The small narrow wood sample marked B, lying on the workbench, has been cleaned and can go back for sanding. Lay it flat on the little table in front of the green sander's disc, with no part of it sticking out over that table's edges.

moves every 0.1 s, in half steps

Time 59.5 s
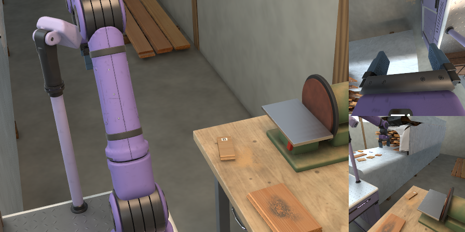C532 R417697652500600499527499404094e446621555

R498498498
R516504497500496500500
R542512496500490500500
R570524495500482500500
R588534494500472500500
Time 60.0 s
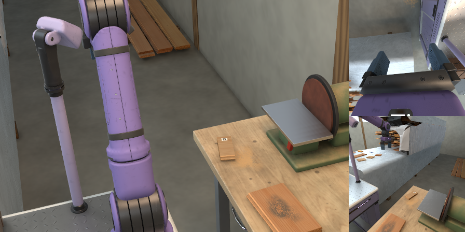C532 R428701652500600499537499407094e449620554

R598540494500468500500
R598544494500468500500
R594550494500468498500
R592552494500466498500
R590556494500466500500
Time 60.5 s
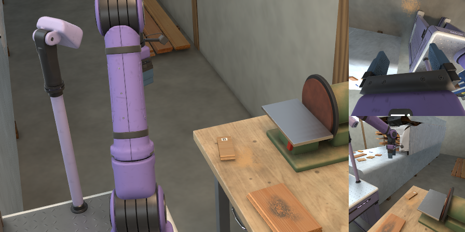C532 R455715650500600499565499424094e457620555

R588560494500468500500
R586564493502468500500
R584564495502468498500
R582568495500468498500
R580572495500468500500
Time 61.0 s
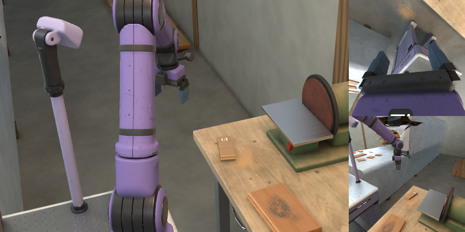C532 R479734648500600500585500447094e466623562

R578572493500468500500
R578574495500466498500
R574576495500466498500
R572578495500468500500
R570578495500468500500e550538542
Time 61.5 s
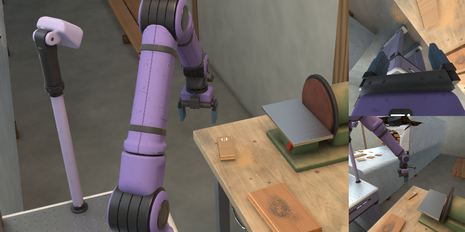C532 R501756647500600499597500476094e480632573

R570580495502468500500
R566578497502470500500
R562572497500472498500
R548558496500480498500
R536542495500488500500
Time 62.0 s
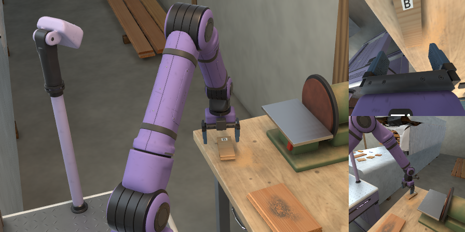C532 R517776646500600499600500501094e495643582

R524526497500494500500
R514514499
R506504498
R502500498
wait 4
R498496498
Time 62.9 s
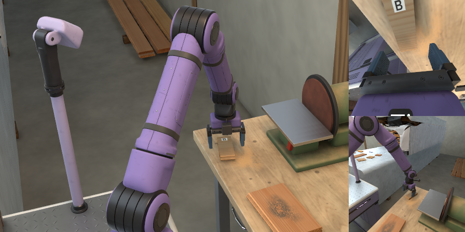C532 R520779646500600499600500503094e499646584

hold
hold
R498500502
R497512522502498500500
R498526542
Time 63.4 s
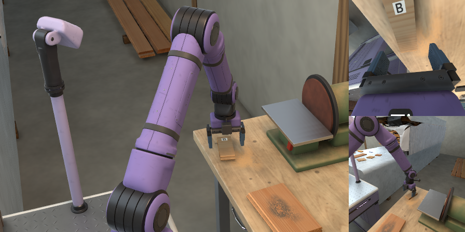C532 R520780648500600500600500503094e499648585

R498540544
R499544534
R499538520
R498526506
R498512500
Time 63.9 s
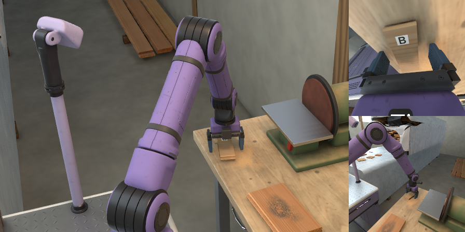C532 R520790656500600500600500503094e501657594

R498502498
hold
R498498498500500500460
R498498498500500500460
R498498498500500500460
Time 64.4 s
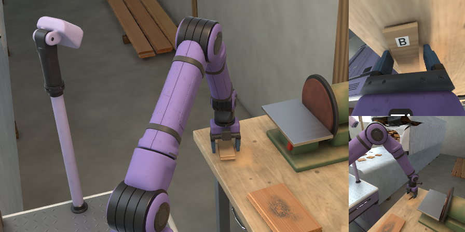C532 R520791656500600500600500503061e501658594

R500498498500500500477
hold
hold
hold
hold
R500470498
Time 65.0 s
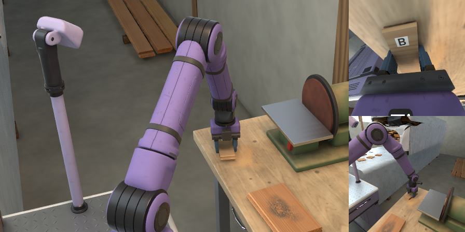C532 R520791655500600500600500503049e501658594

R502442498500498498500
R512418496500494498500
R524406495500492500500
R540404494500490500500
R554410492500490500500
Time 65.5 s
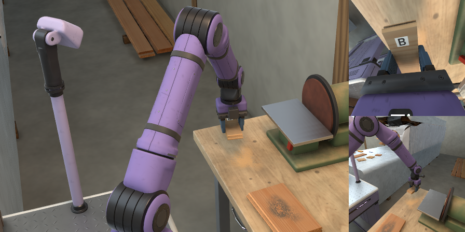C532 R528767655500600500599500510049e501647583

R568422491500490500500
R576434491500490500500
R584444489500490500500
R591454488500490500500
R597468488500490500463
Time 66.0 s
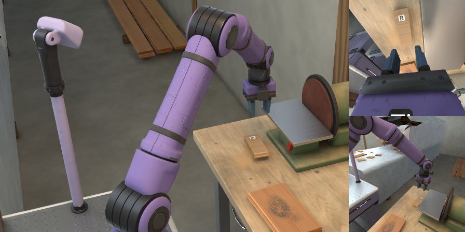C532 R551752652500600500598500520038e509644574

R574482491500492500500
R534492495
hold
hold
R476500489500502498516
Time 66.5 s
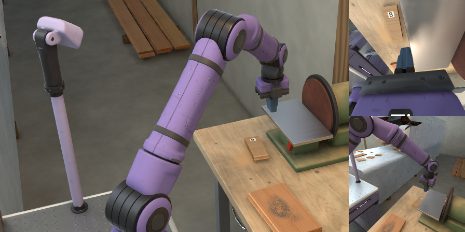C532 R558751651500600500598500522000e514646573

R451506478500502496540
R433522469502502494540
R429542465502504492540
R439564470502506492533
R457580478500506492528
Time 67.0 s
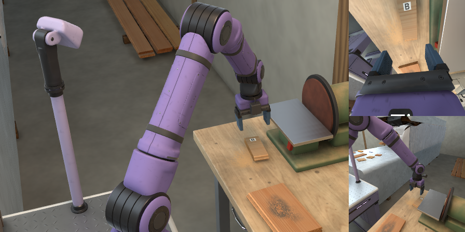C532 R542763643506600501598494518089e505640572

R477584485500504492500
R486576493502502494500
R496556498502502496500
R500540498500502498500
R500524500
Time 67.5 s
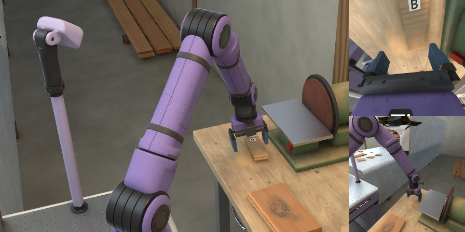C532 R540780642510599502598490516094e505647581

R500512498
R500502498
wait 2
R498498500
R500500502
R503506518
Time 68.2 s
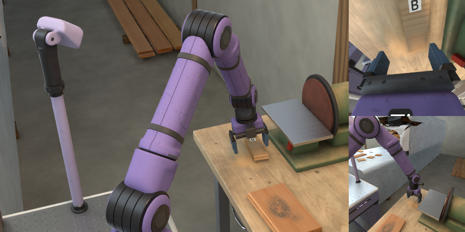C532 R540781643510599502598490516094e506649583

R507510534
R507516536
R507516530
R503516522500500502500
R502516512500500504500
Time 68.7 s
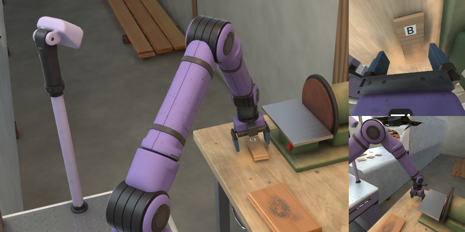C532 R542785651510600501598490516094e508656588

R500514504500500506500
R498510502500500506500
R496512500500500506500
R496512498500500508500
R498510498498500508500
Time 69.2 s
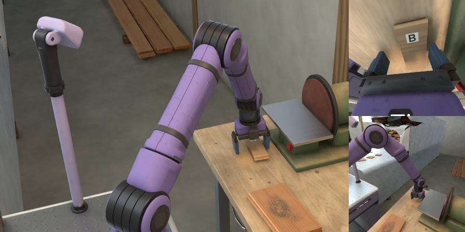C532 R542790652503600501599497516094e513660588

R498510498498502506500
R498506500500500504500
hold
hold
R498498498500500500460
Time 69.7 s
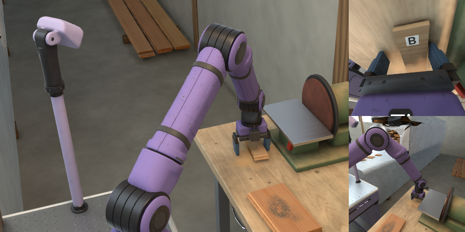C532 R542791652500600500599500516094e516662588

R498498498500500500460
R498498498500500500460
R498498498500500500477
hold
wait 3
R492470496
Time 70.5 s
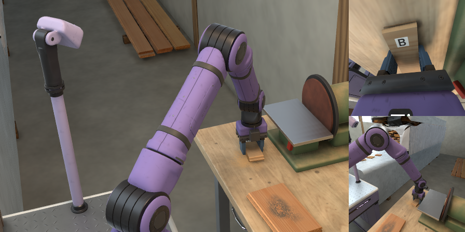C532 R542791652500600500599500516049e516662588

R486440493
R484412493500496500500
R490398494500494500500
R502390492500494500500
R518394493500496500500
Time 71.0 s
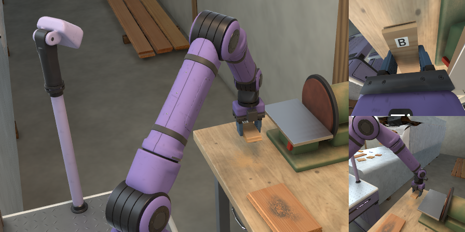C532 R540768651500600500598500519049e510648578

R542402494500496500500
R562414497500494500500
R582438497500494500500
R594460498500494500500
R594488498
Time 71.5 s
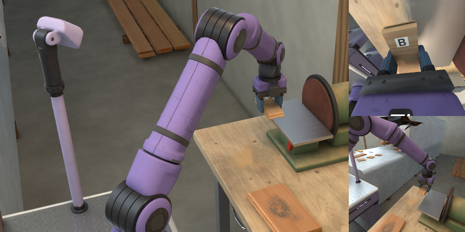C532 R559748650499600500597501524049e515645570

R586510499500496498500
R564520499500496498500
R540522498
R522518499
R508512500
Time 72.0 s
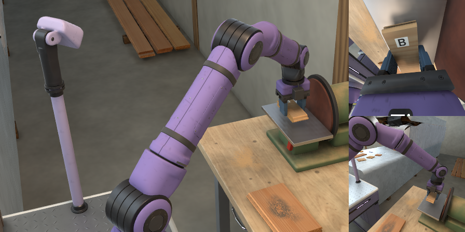C532 R575753649500600500596500527049e524653572

R502502498
hold
hold
hold
R498512500500498500500
R496524500
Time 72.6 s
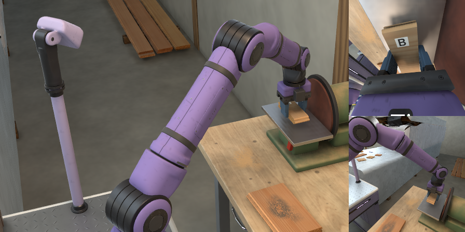C532 R575755649500600500596500527049e525654572

R496524500
R498516500
R498512500
R498508498
R498504498
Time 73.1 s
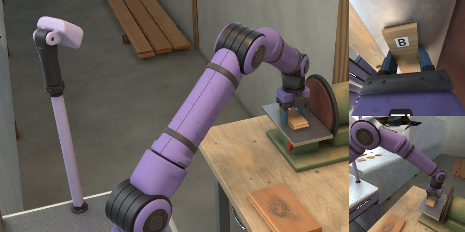C532 R575760649500600500596500527049e526656574

hold
hold
R500500498500500500523
hold
hold
hold
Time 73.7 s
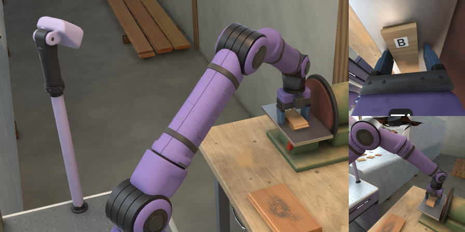C532 R575761649499600500596501528072e526657574

R496482498
R496456498e484482495
R490430498500500500512
R478410493
R468406489500500500510
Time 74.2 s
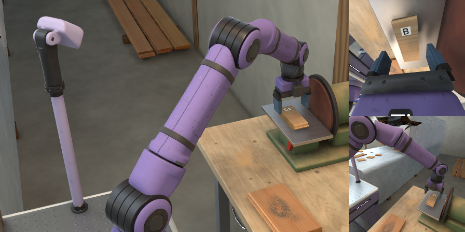C532 R573747649500600500596501527084e521650570

R457420484
R455444486
R460464488
R474482491
hold
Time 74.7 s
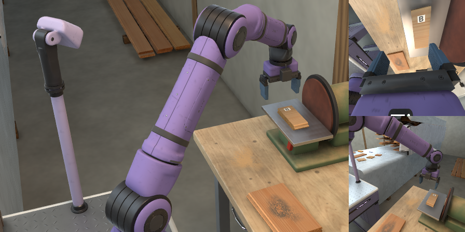C532 R563733646499600500596501527094e513640564

hold
hold
hold
hold
hold
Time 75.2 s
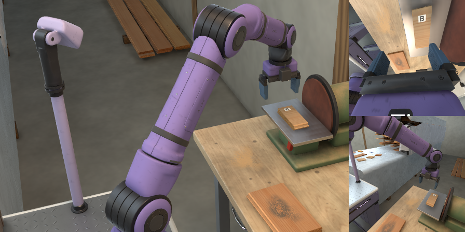C532 R563733646499600500596501527094e513640564

hold
hold
hold
hold
hold
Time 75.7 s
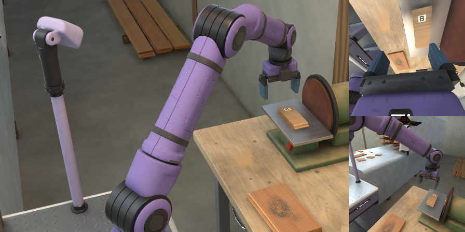C532 R563733646499600500596501527094e513640564

done
